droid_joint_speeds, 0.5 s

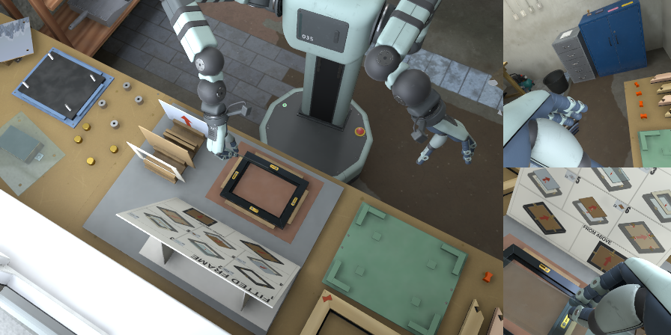R joints 131 33 53 107 45 -7 3, 520 -96 177, -18 41 -90, 96 -11 -24, 0, tips 12 32 104, 19 42 105, 5 42 105, -8 36 47. L joints 168 4 8 98 77 -39 64, 439 386 384, 38 18 -90, 43 -90 0, 81, tips 13 10 103, 18 -89 104, 3 -89 105, -11 -90 102. Torso joints 681. Base. Camera 934 213 1265, -33 -21 -92, -41 91 -6

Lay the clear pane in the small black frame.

[-0.24, -0.49, 0.07, -0.61, 0.02, -0.49, 0.13, 1.00, 0.000, 0.000, 0.000, 0.000, 0.000, 0.000, 0.000, 0.000, 0.000, 0.000, 0.000, 0.000, 0.01, 0.00, 0.00, 0.01, 0.00, 0.00, 0.00, 0.00, 0.000, 0.000, 0.000, 0.000, 0.000, 0.000, 0.000, 0.000, 0.000, 0.000, 0.000, 0.000, 0.000, 0.000, 0.000, 0.000]
